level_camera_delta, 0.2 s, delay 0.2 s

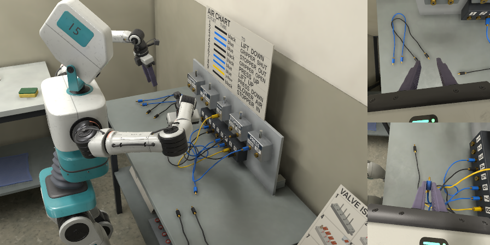R -15 1003 1536, -13 86 49, 96 -1 26, 14. L -155 931 1913, 24 96 14, 51 0 -86, 45. Base. Camera 2010, 0 52 85, 100 -1 0

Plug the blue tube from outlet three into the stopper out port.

R548479492500563500486 L500500500 B500500500
